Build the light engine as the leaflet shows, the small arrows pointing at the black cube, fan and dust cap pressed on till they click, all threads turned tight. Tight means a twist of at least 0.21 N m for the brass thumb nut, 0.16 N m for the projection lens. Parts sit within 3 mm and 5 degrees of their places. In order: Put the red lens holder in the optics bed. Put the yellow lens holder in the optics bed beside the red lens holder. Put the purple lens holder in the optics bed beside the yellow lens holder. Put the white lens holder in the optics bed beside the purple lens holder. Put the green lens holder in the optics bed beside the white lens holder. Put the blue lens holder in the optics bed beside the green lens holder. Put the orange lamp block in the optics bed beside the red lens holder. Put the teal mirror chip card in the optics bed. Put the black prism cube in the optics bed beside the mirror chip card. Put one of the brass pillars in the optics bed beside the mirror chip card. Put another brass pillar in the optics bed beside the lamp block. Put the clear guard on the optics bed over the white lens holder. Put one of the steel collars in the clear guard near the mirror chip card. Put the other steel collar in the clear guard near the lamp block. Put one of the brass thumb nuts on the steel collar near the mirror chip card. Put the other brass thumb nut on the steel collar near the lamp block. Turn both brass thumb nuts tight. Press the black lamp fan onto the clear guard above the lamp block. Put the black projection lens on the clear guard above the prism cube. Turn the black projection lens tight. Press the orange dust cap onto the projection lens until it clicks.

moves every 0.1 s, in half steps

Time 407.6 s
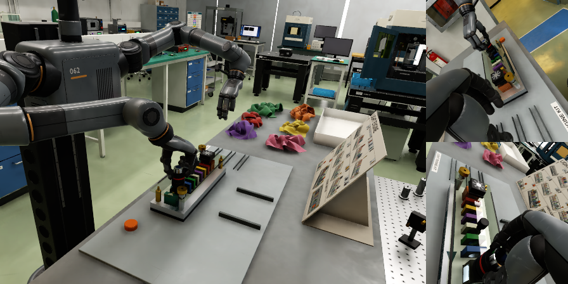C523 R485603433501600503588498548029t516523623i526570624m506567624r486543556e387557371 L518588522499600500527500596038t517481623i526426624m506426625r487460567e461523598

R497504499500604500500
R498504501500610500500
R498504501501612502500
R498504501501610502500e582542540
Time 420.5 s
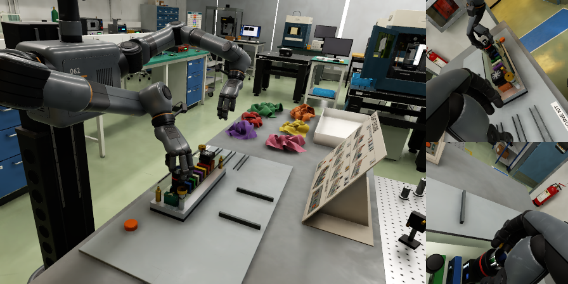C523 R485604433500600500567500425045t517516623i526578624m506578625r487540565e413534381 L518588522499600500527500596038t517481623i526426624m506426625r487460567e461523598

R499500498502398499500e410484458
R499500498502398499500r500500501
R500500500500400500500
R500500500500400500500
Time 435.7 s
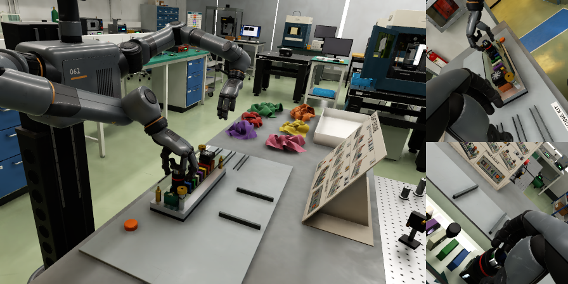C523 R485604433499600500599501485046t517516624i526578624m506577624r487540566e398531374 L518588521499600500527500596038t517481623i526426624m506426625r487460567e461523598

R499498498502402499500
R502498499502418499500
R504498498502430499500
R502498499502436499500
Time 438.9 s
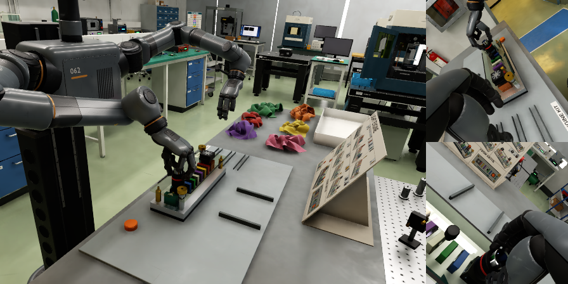C523 R485604433501600501594499467028t512524623i526569625m506569624r486543556e399543373 L518588522499600500527500596038t517481623i526426624m506426625r487460567e461523598

R498500496500508500500t511535487
L499498498
Rt513535487
R499500498498508501500
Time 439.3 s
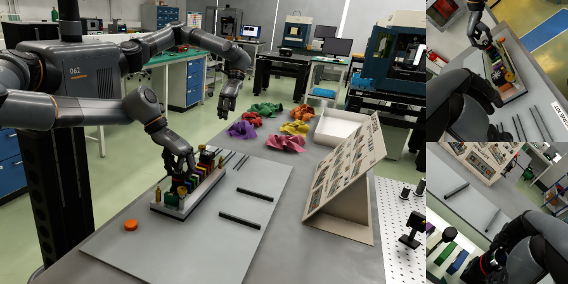C523 R485604433501600501594499465028t512524623i526569625m506569624r486543556e399544373 L518588522499600500527500596038t517481623i526426624m506426625r487460567e461523598

R499500498498520501500
R500500500501528502500
R500500500501532502500e529502510
R500500500500528500500t514536486i498482494m500484493
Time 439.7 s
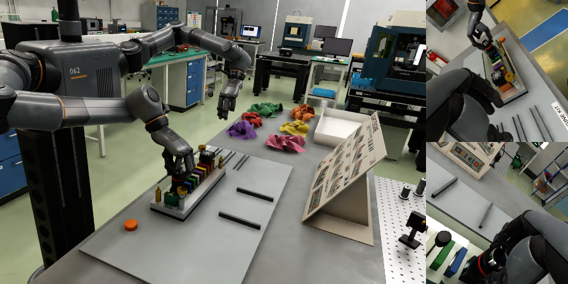C523 R484604432500600500586500450027t513524623i526570625m506565624r486543556e403544375 L518588521499600500527500596038t517481623i526426624m506426625r487460567e461523598

hold
R503500505500506500500i498481494m500488495
hold
hold
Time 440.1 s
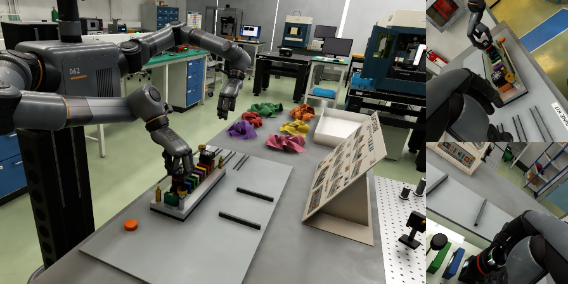C523 R484604432500600500583500444026t513525623i526570625m506565623r486543556e405545376 L518588521499600500527500596038t517481623i526426624m506426625r487460567e461523598

R503500505500514500500t514535486 L501502502
R503500505500526500500
R504500507500530500500
R504500509500530500500
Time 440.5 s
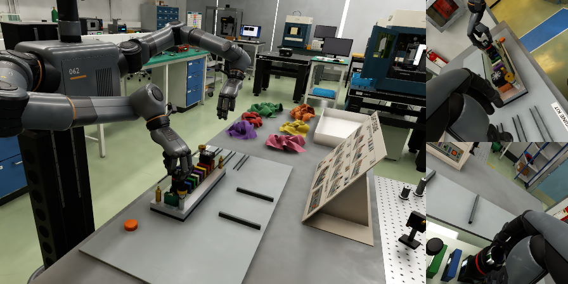C523 R484604432500600500576500435025t514525623i526571625m506563623r486543556e408546377 L518588521499600500527500596038t517481623i526426624m506426625r487460567e461523598

R507498510500520500500t514534486i498479493m500492496
hold
Rt515533487m500494498
hold
Rt512526492i498484496m500496499
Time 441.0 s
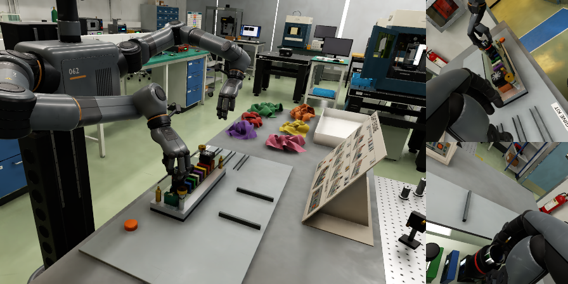C523 R483604431500600500568500427022t514527623i526571625m506560622r486543556e410547378 L517588521499600500527500596038t517481623i526426624m506426625r487460567e461523598

Rt504509498i499494499m500499499
Rt500499500i500501500m500501500
Rt500499500i500501500m500502500
Rt501499500i500502500m500502500
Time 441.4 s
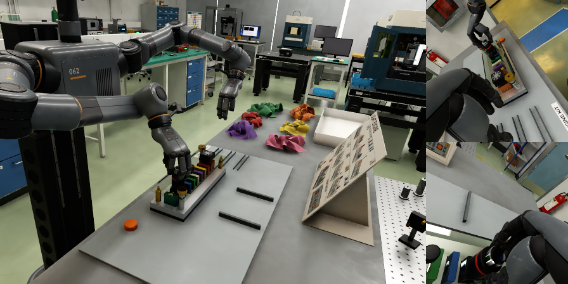C523 R484604432500600500567500426027t513524623i526572625m506562622r486543556e411547378 L518588521499600500527500596038t517481623i526426624m506426625r487460567e461523598

Rt501499500i500502500m500502500
Rt502495500i501505500m500506500r500499502
R503500505t504491500i501509500m500513501r500499505 L500500500
Rt505491500i501506500m500515501r500499506
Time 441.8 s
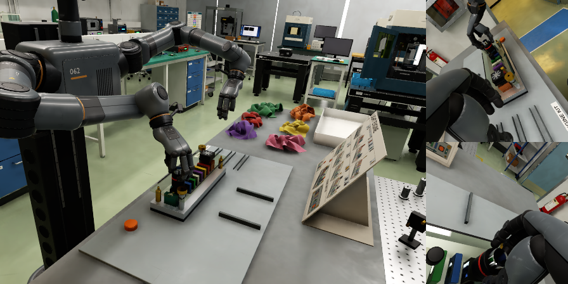C523 R485604433500600500568500426043t515517623i526579625m506573623r487542559e411547379 L518588522499600500527500596038t517481623i526426624m506426625r487460567e461523598

Rt503495500i500502500r500499505
Rt501499501m500503501r500499505
R499500498t500501501i500498500r500499504 L499498498
Rr500499503
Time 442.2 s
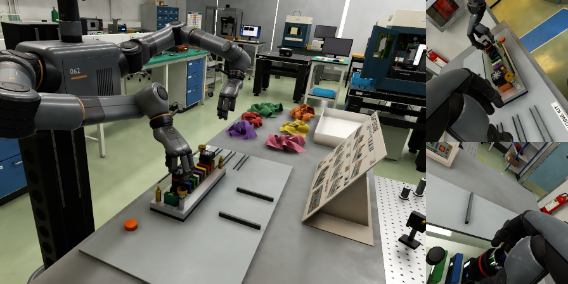C523 R485604433500600500568500427049t517514624i526579625m506580625r487541565e411547379 L518588522499600500527500596038t517481623i526426624m506426625r487460567e461523598

Rm500499500
R498498501r500500501
R498490501
R500480500
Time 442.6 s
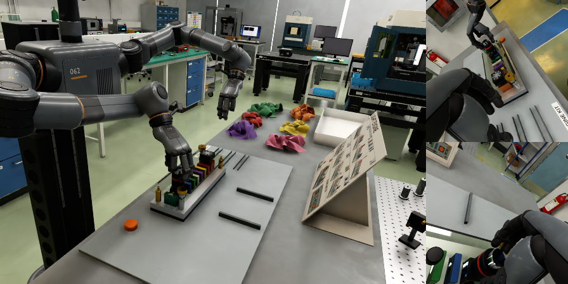C523 R484603433500600500568500427048t517514624i526578625m506579625r487540566e411547379 L518588521499600500527500596038t517481623i526426624m506426625r487460567e461523598

R499468498e496478497 Le500500500
R494460496500498500500 L499500503
R480466483500496500500t500504500i500497500m500498500
R465484466500494500500t500501500i500499500m500499500
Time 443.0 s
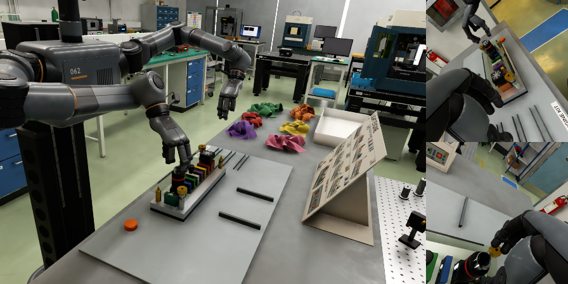C523 R482596430500600500569500428045t517516624i526577625m506578625r487540566e408542377 L518588522499600500527500596038t517481623i526426624m506426625r487460567e461523598

R450518449500494500500
R442544442500492500500i500501500
R451548451500492500500
R465540466500494500500
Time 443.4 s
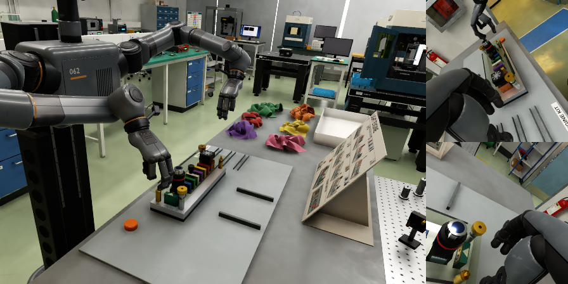C523 R472603420501600500573499432045t517516624i526577625m506578625r487540566e391543371 L518588521499600500527500596038t517481623i526426624m506426625r487460567e461523598

R471538474501496502500e449540492
R471538474500496500500e437582495
R467544465500496500500e423598503
R460548460500494500500e415576509
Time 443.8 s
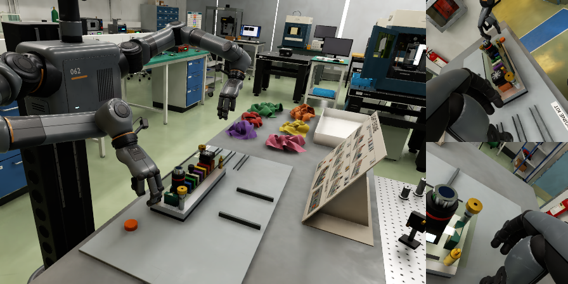C523 R466611414500600501575500434046t517516624i526578625m506578625r487540566e377556370 L518588522499600500527500596038t517481623i526426624m506426625r487460567e461523598

R458552461500494500500e419538509
R463548465499494498500
R472538471499496498500
R485522483500498500500
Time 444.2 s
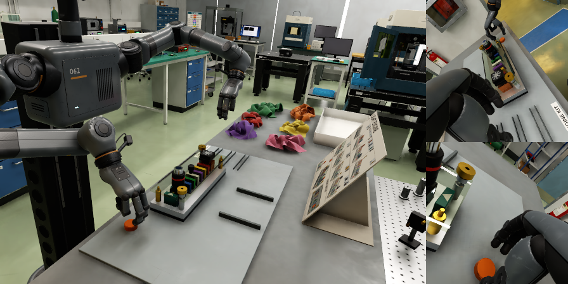C523 R458621406501600500578499437046t517516624i526578625m506578625r487540566e362559371 L518588522499600500527500596038t517481623i526426624m506426625r487460567e461523598

R495508494
hold
hold
R501506502 L500500500
R501514502
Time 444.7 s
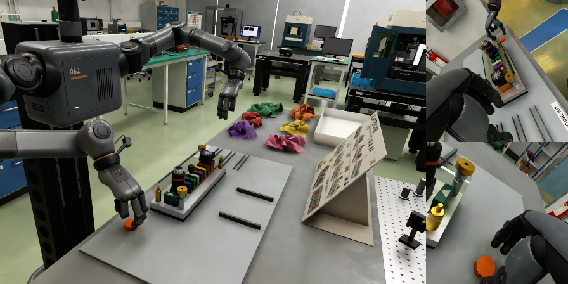C523 R458622406501600501578500438046t517516624i526578625m506578625r487540566e362559371 L518588522499600500527500596038t517481623i526426624m506426625r487460567e461523598

R500522500
R498524501t500503500i500497500m500497500
R498522501t500505499m500498499
R500516500t501514498i499493499m500494499r500500498
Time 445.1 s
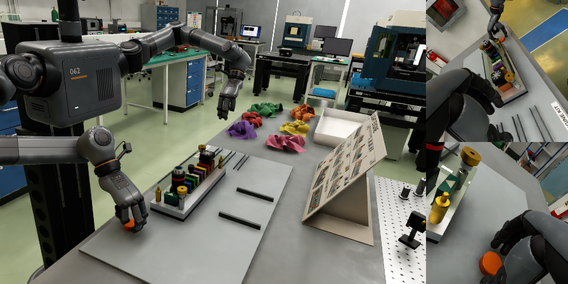C523 R458627406501600501578500437042t517518624i526576625m506576624r487540566e362562372 L518588521499600500527500596038t517481623i526426624m506426625r487460567e461523598

R501508502t500503500i500498500m500499500r500500501
Rt499498500i500501500r500500501
R500500500i500502500r500500501
Rt500501500i500497500m500498500
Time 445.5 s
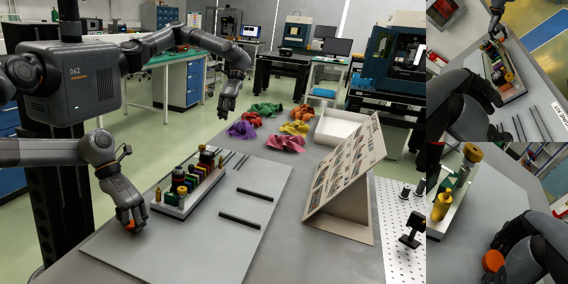C523 R458628406501600501578500437036t517521623i526574625m506574624r487540567e362563372 L518588522499600500527500596038t517481623i526426624m506426625r487460567e461523598

Rt500504500i500495500m500495500
hold
Rt500504500i500495500m500496500
Rt500499500i500499500m500496500
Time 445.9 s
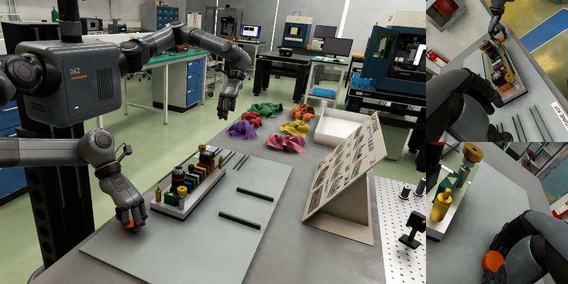C523 R458628406501600501578500437030t517523624i526569625m506570624r487540567e362563372 L518588522499600500527500596038t517481623i526426624m506426625r487460567e461523598

Rm500495500
Rt500505499i500497499m500499499
Rt501518496i499491498m500495498r500500498
Rt502521495i499490498m500494498r500500497
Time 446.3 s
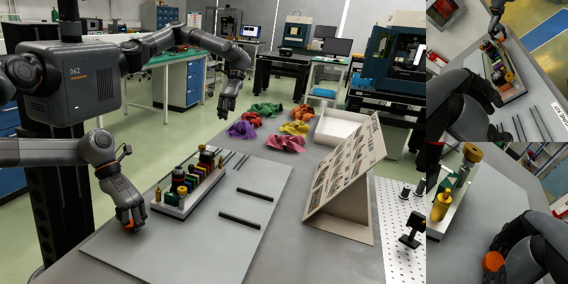C523 R458628406501600501578500437027t516525623i525568624m506568624r487540566e362563372 L518588522499600500527500596038t517481623i526426624m506426625r487460567e461523598

Rt502521494i499489497m500491497
Rt503521494i499488497m500490496r500500497
Rt503522494i499487497m500488496r500500497
Rt503523493
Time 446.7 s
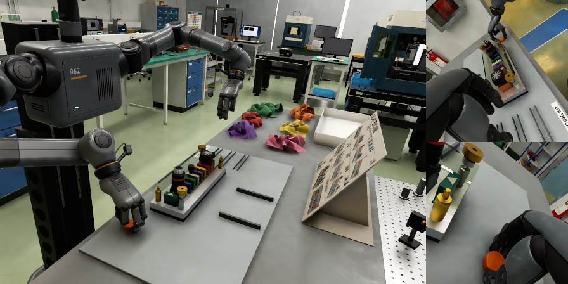C523 R458628406501600501578500437026t516526623i525568625m506568624r487540562e362563372 L518588522499600500527500596038t517481623i526426624m506426625r487460567e461523598

Rt503524493i499487496r500500497
Rt503525492i499487496
R500498500t503526492i499486496r500500497
R501488502t503527491m500488495r500501497
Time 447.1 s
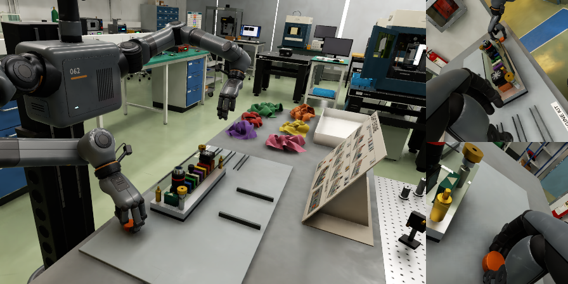C523 R458628406501600501578500437025t516525623i525567625m506568624r487540559e362563372 L518588521499600500527500596038t517481623i526426624m506426625r487460567e461523598

R505474506
R514456515t504528491m500487495
R526442525t504528490i499485495r500501499
R535430534t504529490
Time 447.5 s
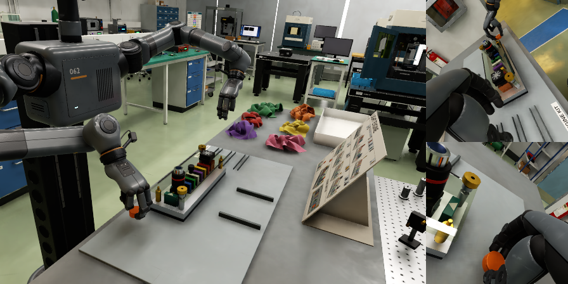C523 R461619409501600501578499437025t516526623i525567625m506568624r487542557e366562371 L518588521499600500527500596038t517481623i526426624m506426625r487460567e461523598

R540426540r500501499
R545426545t504530489m500486494
R547430546t505531488i499484495
R549434549
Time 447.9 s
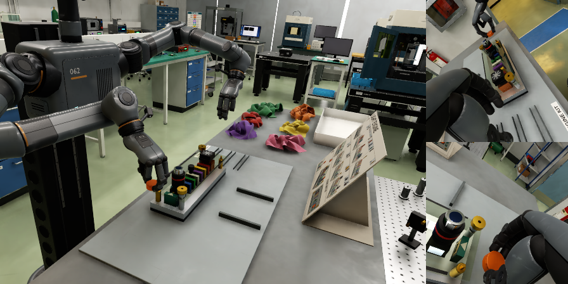C523 R471602419501600500578500437025t516526623i525567624m506568624r486543556e382565372 L518588521499600500527500596038t517481623i526426624m506426625r487460567e461523598

R550442551
R553456552e593500525
R550472551e583498528
R538490541
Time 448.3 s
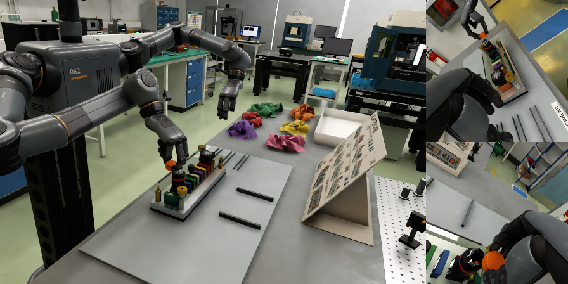C523 R481594429500600500578500438025t517526623i525567625m506568624r486543556e401566377 L518588522499600500527500596038t517481623i526426624m506426625r487460567e461523598

R527504527
R513506513
hold
hold
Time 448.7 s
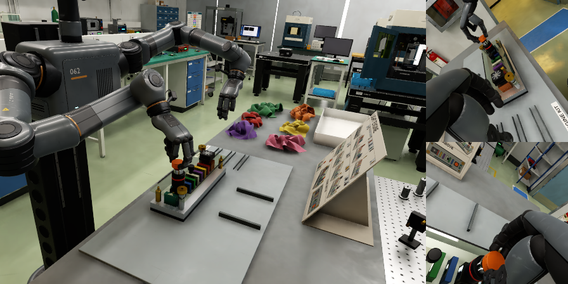C523 R484594433501600500578500438025t517526623i525567625m506568624r486543556e406567380 L518588522499600500527500596038t517481623i526426624m506426625r487460567e461523598

hold
R500502500
R503504501498500501500
R503504501
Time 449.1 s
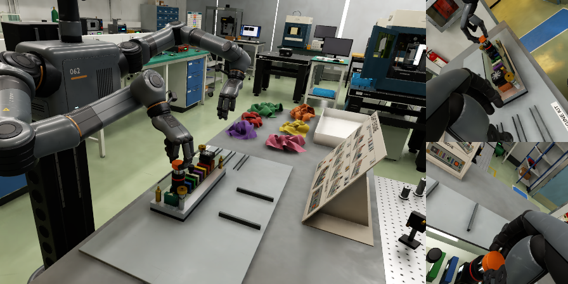C523 R485595433501600500578499438025t517526623i525567625m506568624r486543556e406567380 L518588522499600500527500596038t517481623i526426624m506426625r487460567e461523598

R503504501498500501500
hold
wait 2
R500500500
R500502500
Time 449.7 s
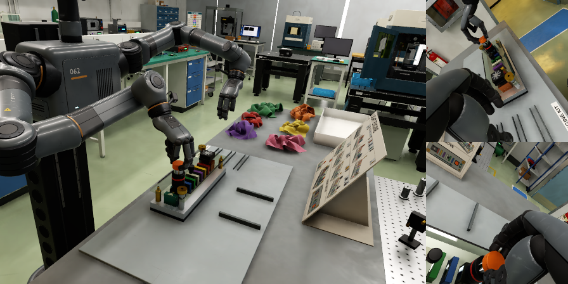C523 R485596433500600499578499438025t517526623i525567625m506568624r486543556e407567381 L518588522499600500527500596038t517481623i526426624m506426625r487460567e461523598

R501506502
R501510502
R500510500
R500510500
